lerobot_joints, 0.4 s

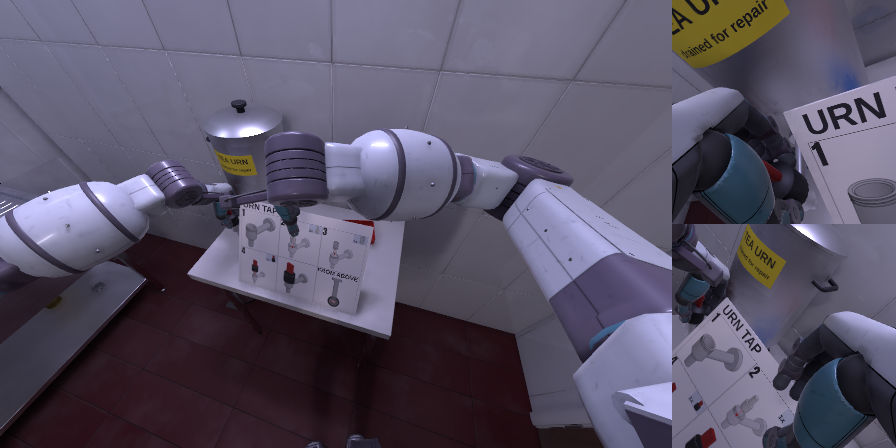R joints 86 29 -75 133 42 -104 85, 522 48 334, 5 2 -100, 99 10 6, 41, tips 21 27 153, 33 89 155, 9 88 154. L joints 70 59 -67 111 45 -66 51, 696 270 192, -1 1 -100, -100 5 1, 32, tips 21 -31 153, 34 -83 154, 9 -83 154. Torso joints 544. Base. Camera 139 -10 722, 67 -8 -74, -12 -99 0
{"right_j1.pos": 85.7, "right_j2.pos": 29.5, "right_j3.pos": -74.8, "right_j4.pos": 133.1, "right_j5.pos": 42.1, "right_j6.pos": -103.7, "right_j7.pos": 84.6, "right_grip.pos": 34, "right_thumb_x.pos": 21.3, "right_thumb_y.pos": 27.2, "right_thumb_z.pos": 153.4, "right_index_x.pos": 33.5, "right_index_y.pos": 88.6, "right_index_z.pos": 154.7, "right_middle_x.pos": 8.8, "right_middle_y.pos": 88.4, "right_middle_z.pos": 154.3, "left_j1.pos": 69.9, "left_j2.pos": 58.8, "left_j3.pos": -66.8, "left_j4.pos": 110.8, "left_j5.pos": 44.8, "left_j6.pos": -66.5, "left_j7.pos": 51.3, "left_grip.pos": 27, "left_thumb_x.pos": 21.2, "left_thumb_y.pos": -30.8, "left_thumb_z.pos": 153.1, "left_index_x.pos": 33.5, "left_index_y.pos": -83.3, "left_index_z.pos": 154.3, "left_middle_x.pos": 8.9, "left_middle_y.pos": -83.0, "left_middle_z.pos": 154.0, "t1.pos": 543.6, "forward.pos": 0.0, "left.pos": 0.0, "turn_left.pos": 0.0}

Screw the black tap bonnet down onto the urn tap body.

{"right_j1.pos": 85.8, "right_j2.pos": 29.4, "right_j3.pos": -74.8, "right_j4.pos": 133.1, "right_j5.pos": 42.1, "right_j6.pos": -103.7, "right_j7.pos": 84.6, "right_grip.pos": 35, "right_thumb_x.pos": 21.4, "right_thumb_y.pos": 27.3, "right_thumb_z.pos": 153.4, "right_index_x.pos": 33.4, "right_index_y.pos": 88.7, "right_index_z.pos": 154.7, "right_middle_x.pos": 8.8, "right_middle_y.pos": 88.4, "right_middle_z.pos": 155.0, "left_j1.pos": 73.8, "left_j2.pos": 61.2, "left_j3.pos": -70.2, "left_j4.pos": 104.3, "left_j5.pos": 70.2, "left_j6.pos": -51.4, "left_j7.pos": 8.7, "left_grip.pos": 14, "left_thumb_x.pos": 22.8, "left_thumb_y.pos": -51.7, "left_thumb_z.pos": 147.9, "left_index_x.pos": 31.9, "left_index_y.pos": -72.2, "left_index_z.pos": 151.4, "left_middle_x.pos": 8.2, "left_middle_y.pos": -74.1, "left_middle_z.pos": 150.8, "t1.pos": 543.0, "forward.pos": 0.0, "left.pos": 0.0, "turn_left.pos": 0.0}
